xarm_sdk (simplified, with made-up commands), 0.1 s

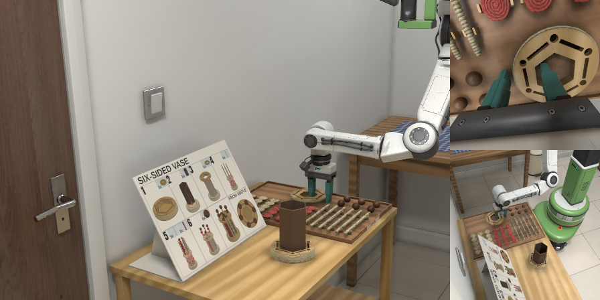R 715 180 21, 0 0 -100, 100 -6 0, 51. Base. Camera -40 2018 774, 50 -82 -28, -86 -51 -3
arm.set_servo_cartesian([714.7, 180.3, 21.2, 180.0, -0.1, 86.4])
arm.set_gripper_position(465)
base.move(0.0, 0.0, 0.0)

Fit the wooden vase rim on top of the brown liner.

arm.set_servo_cartesian([714.5, 180.3, 21.6, 179.9, -0.1, 86.4])
arm.set_gripper_position(444)
